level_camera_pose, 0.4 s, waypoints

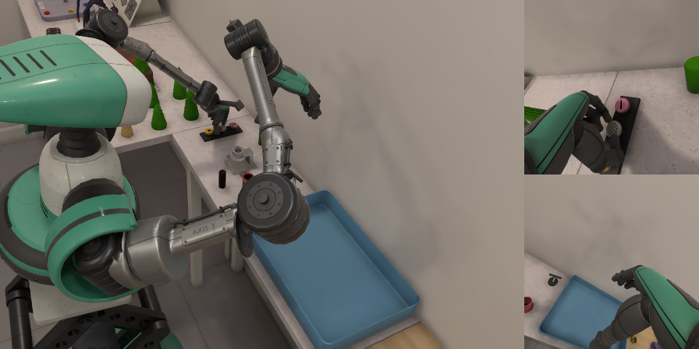R 91 631 903, 0 100 0, 91 0 40, 96, tips 15 -12 123, 21 106 124, 4 106 125, -13 107 122, -28 104 102. L -67 1039 1377, 0 100 -1, -28 -1 -96, 12, tips 17 -27 107, 18 -65 108, 6 -43 70, -10 -40 62, -21 -39 56. Base. Camera 1057, 5 67 74, 100 -7 0
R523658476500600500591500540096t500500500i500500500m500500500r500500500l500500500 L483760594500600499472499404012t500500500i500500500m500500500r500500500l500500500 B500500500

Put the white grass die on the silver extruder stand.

L484756593500600499470499405000t500497498i501505499m500500495r500500497l500499497
